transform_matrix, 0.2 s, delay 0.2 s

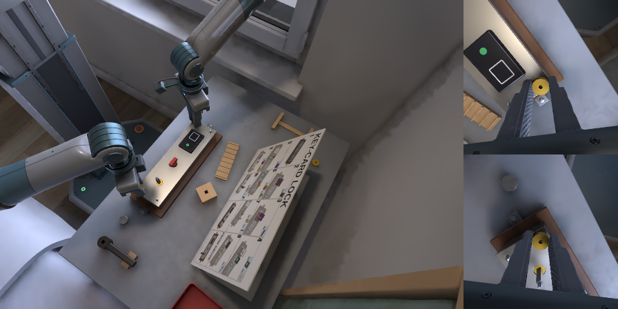R 361 -137 71, 0 0 -100, -77 64 0, 24. L 362 142 71, 0 0 -100, -88 48 0, 24. Base. Camera 704 -260 852, -20 41 -89, 85 52 5
right matrix: -0.641 -0.768 -0.004 0.361 -0.768 0.641 -0.003 -0.137 0.005 0.001 -1.000 0.071; gripper: 0.024
left matrix: -0.478 -0.878 -0.001 0.362 -0.878 0.478 -0.001 0.142 0.001 0.000 -1.000 0.071; gripper: 0.024
base: 0.000 0.000 0.000

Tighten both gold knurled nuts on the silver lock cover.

right matrix: -0.981 0.192 -0.006 0.360 0.192 0.981 0.001 -0.136 0.006 -0.001 -1.000 0.069; gripper: 0.016
left matrix: -1.000 -0.011 -0.003 0.361 -0.011 1.000 0.001 0.142 0.003 0.001 -1.000 0.070; gripper: 0.016
